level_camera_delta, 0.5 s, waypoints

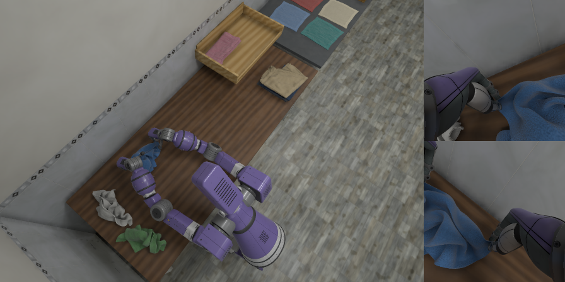R -339 1510 682, -8 100 5, -85 -9 53, 0, tips 15 39 125, 20 54 126, 4 52 126, -12 47 122. L -492 1513 505, -2 100 1, 93 3 -37, 1, tips 17 -37 126, 23 -52 126, 5 -53 126, -13 -47 121. Base. Camera 1583, 2 91 41, 100 -2 0

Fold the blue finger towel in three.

R509475498503496504500t504534483i500479491m501490495r500500500 L508474477505521511499t502464483i497518492m499510495r500500500 B500500500
